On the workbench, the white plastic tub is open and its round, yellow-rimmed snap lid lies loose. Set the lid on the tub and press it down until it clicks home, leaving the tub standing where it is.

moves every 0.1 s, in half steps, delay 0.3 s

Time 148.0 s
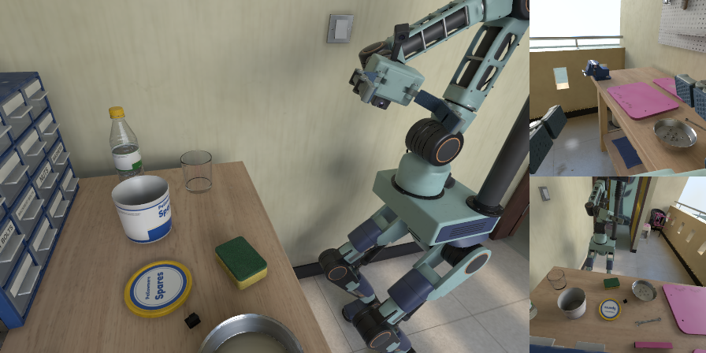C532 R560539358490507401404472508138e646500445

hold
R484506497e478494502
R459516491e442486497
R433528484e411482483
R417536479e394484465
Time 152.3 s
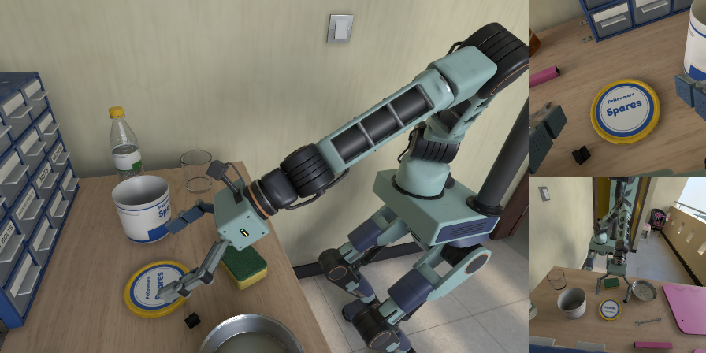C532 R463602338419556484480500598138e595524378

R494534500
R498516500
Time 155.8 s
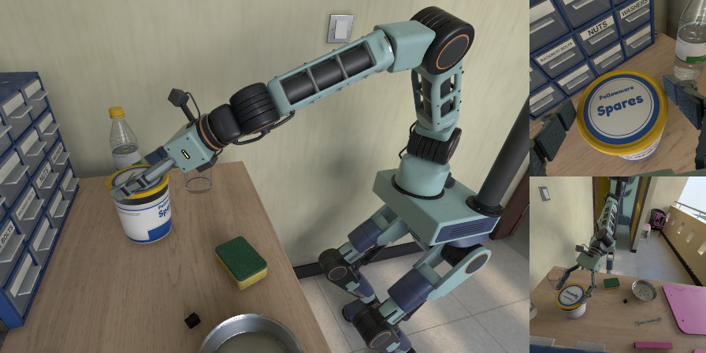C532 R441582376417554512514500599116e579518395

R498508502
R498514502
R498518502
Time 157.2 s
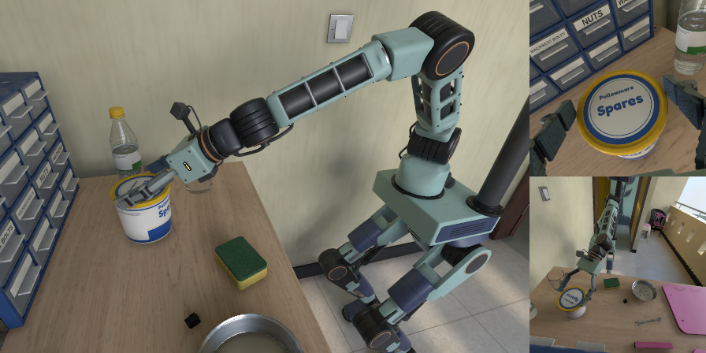C532 R441588376417554512514500599116e579520393

hold
hold
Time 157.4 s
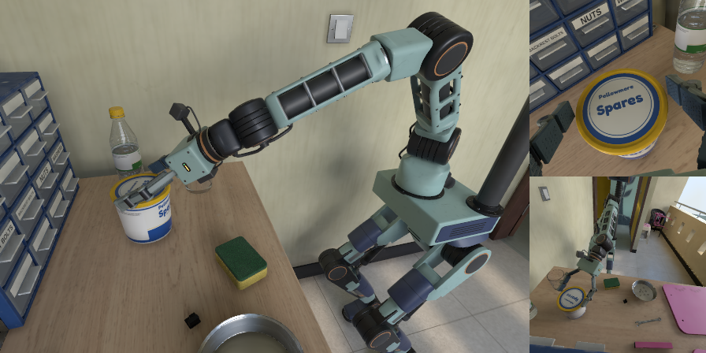C532 R441588376417555512514500599127e578521393

R502490500
R506476498
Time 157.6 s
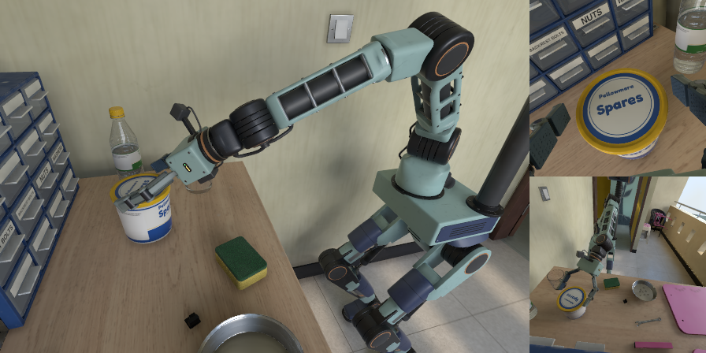C532 R441588376417555512514500599131e579521393

R510470497500500500468
R512478497
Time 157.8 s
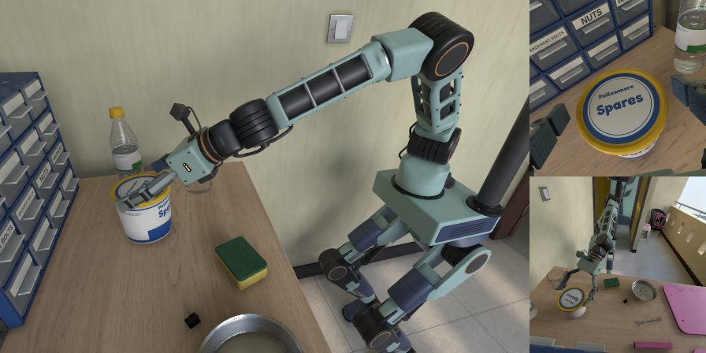C532 R441588376417555512514500599131e579521393

R510492497500500498460
R504502500500500498460
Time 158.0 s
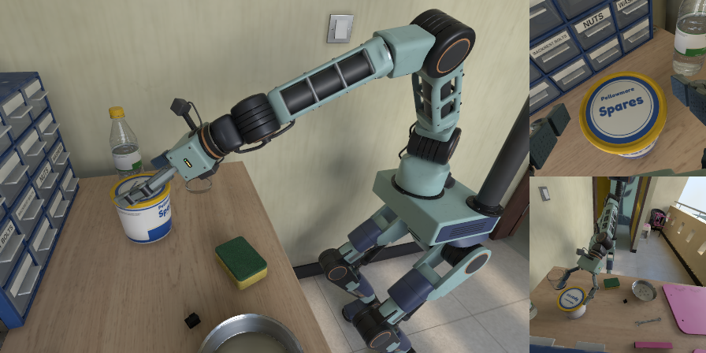C532 R442585376417555512514500599131e579519394

R500510502500500500470
R500522500
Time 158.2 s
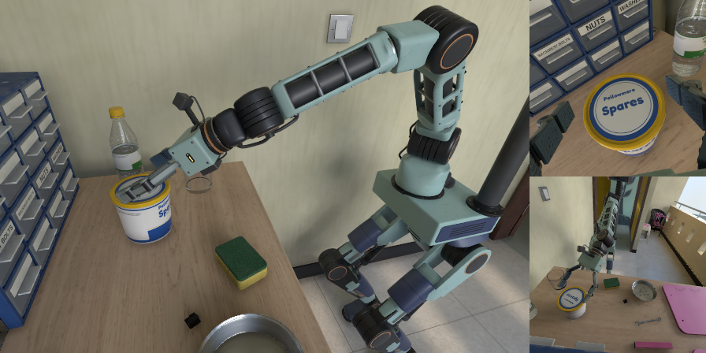C532 R444583376417555512514500599116e581518395

R498524498
R498530500
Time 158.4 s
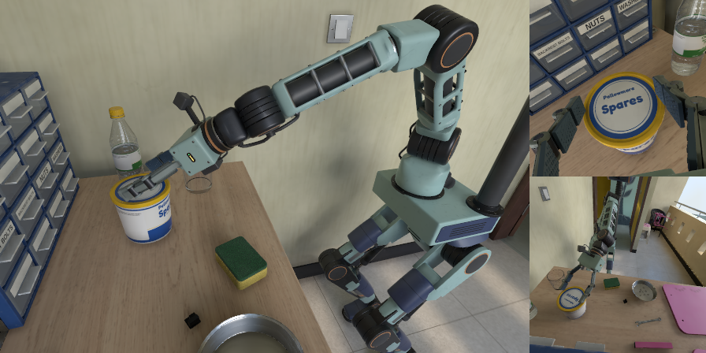C532 R444583376418555512514499599088e581518395

R498536500
R498538500500500496497
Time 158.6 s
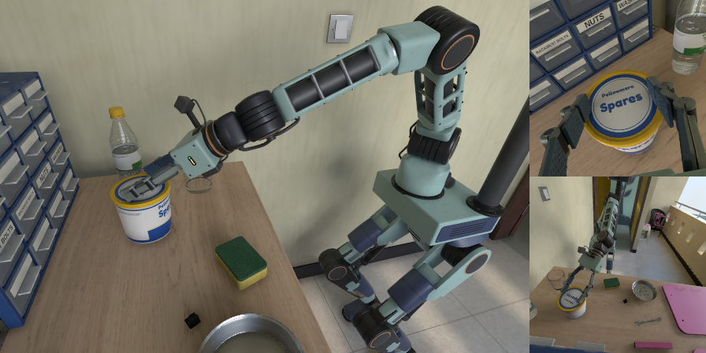C532 R444585376417554512514500599080e581518394

R498538500500500494508
hold
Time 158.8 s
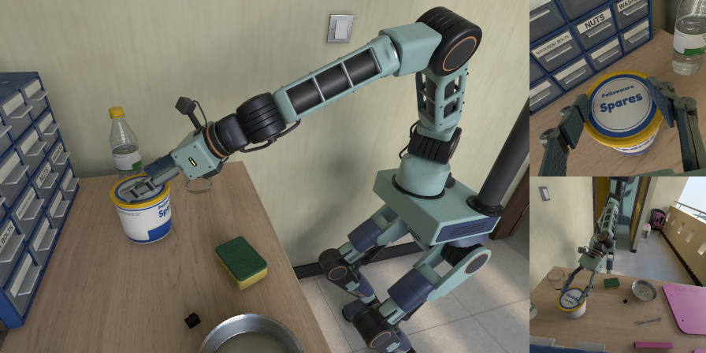C532 R444585376416553512514500599080e581519393

hold
hold
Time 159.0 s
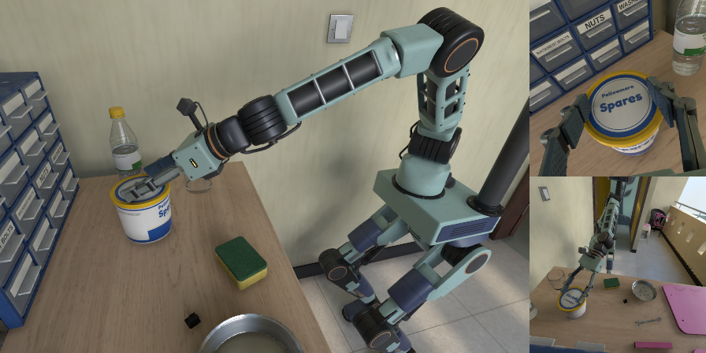C532 R444585376416553512514500599080e581519392

hold
R498512498498500494510e498500502
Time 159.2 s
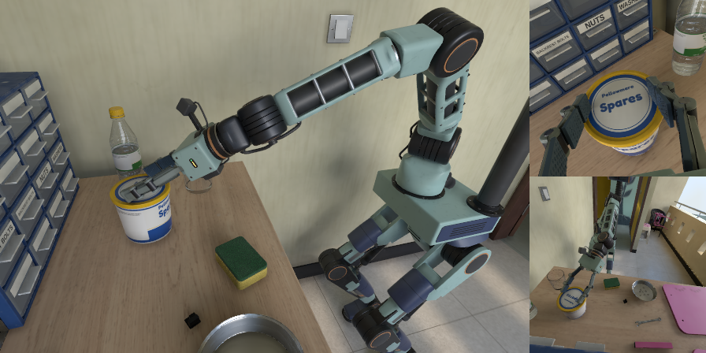C532 R444585376416553512514499599080e581519392

R500488498498500494524e501492512
R506466498e504484522
R514444501500502500528e512476525
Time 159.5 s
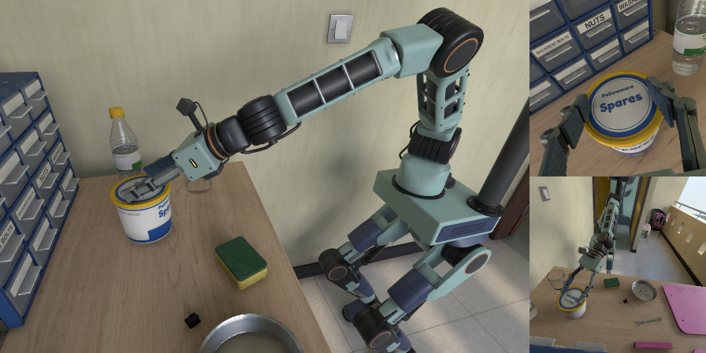C532 R444585376416553512514500599080e581519393

R528440496e526470524
R543442491500500500528e538468523
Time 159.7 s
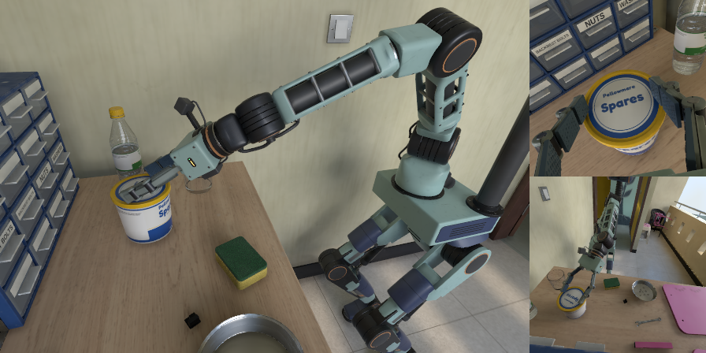C532 R444585375417555512514499599097e582519393

R555444492e546466524
R559452493e548468524
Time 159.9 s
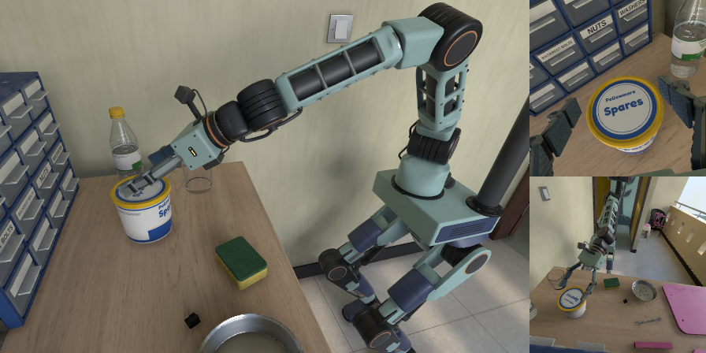C532 R445578376417555512514499599110e583516396

R553466492e543474520
R545476494e535480517
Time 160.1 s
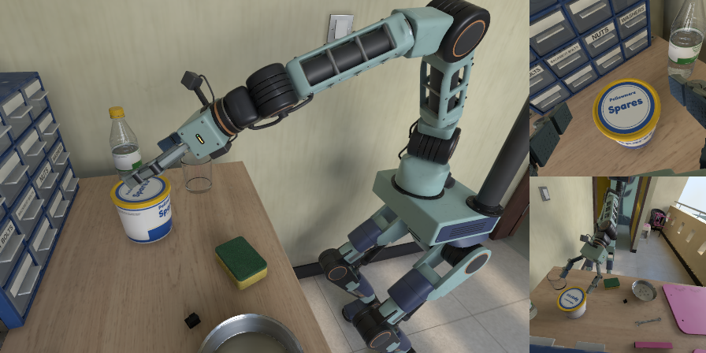C532 R450572375417555512514499599134e587513398

R526488498e519490510
hold
